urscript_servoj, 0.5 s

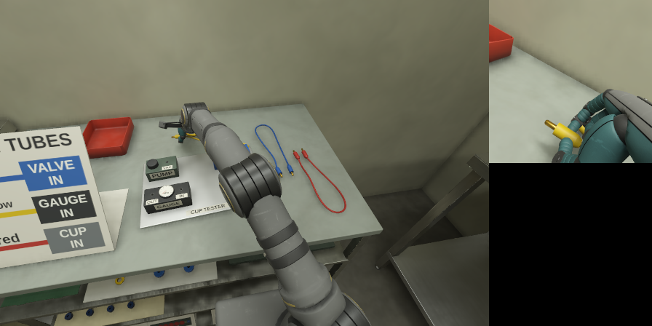R joints -27 49 -14 57 19 31 19, 671 254 36, 6 35 -93, 100 -5 5, 2, tips 15 29 89, 15 49 91, 6 38 53. Torso joints 435. Base. Head -10 46. Camera 19 145 558, 68 -12 -72, -17 -98 0
servoj([-0.4749, 0.8553, -0.2388, 1.0024, 0.3315, 0.5394, 0.3376])
rq_move(249)
set_thumb([0.015, 0.029, 0.089])
set_index([0.015, 0.049, 0.091])
set_middle([0.006, 0.038, 0.053])
set_torso([0.435])
set_base([0.000, 0.000, 0.0000])
set_head([-0.1757, 0.8028])

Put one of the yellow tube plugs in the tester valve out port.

servoj([-0.6654, 0.7888, -0.5098, 0.9938, 0.0535, 0.8187, 0.4664])
rq_move(255)
set_thumb([0.018, 0.044, 0.081])
set_index([0.019, 0.033, 0.081])
set_base([0.000, 0.000, 0.0002])
set_head([-0.1741, 0.8019])
